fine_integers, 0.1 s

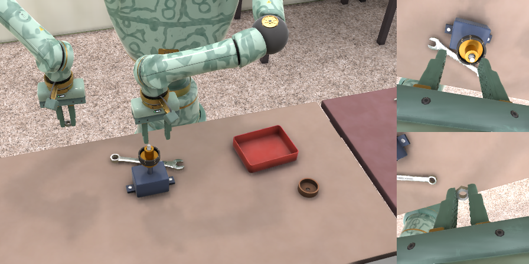R 415 -245 209, -1 1 -100, 22 -98 -1, 16. L 451 -10 205, 0 1 -100, 32 -95 -1, 46. Base. Camera 1446 101 1192, -72 0 -70, -4 100 3
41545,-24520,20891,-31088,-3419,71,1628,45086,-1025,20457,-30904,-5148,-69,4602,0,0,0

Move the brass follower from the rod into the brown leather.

41329,-25935,20842,-31219,-3320,59,28,45261,-2235,20410,-30970,-5150,-122,4602,-1,-7,1
